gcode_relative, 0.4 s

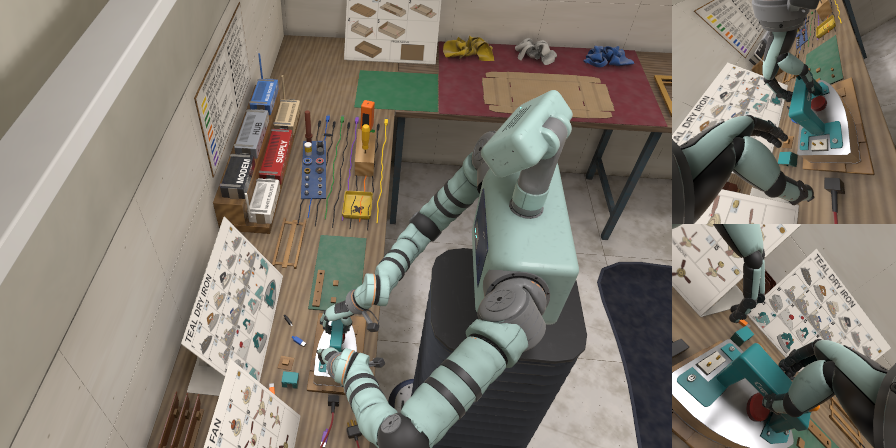R 394 45 143, 1 -1 -100, 100 3 1, 26, tips 13 17 105, 20 56 106, 6 56 106. L 385 176 156, 0 -1 -100, -66 75 0, 64, tips 13 -1 105, 20 -77 105, 5 -78 105. Base. Camera 275 881 1487, 9 -67 -74, -99 -12 -1

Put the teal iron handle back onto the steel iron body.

T1 G91 G1 X-0.5 Y2.5 Z0.0 A-0.1 B0.1 C-1.4 S10.8
T2 G91 G1 X0.0 Y0.0 Z0.0 A0.0 B0.0 C0.0 S63.6
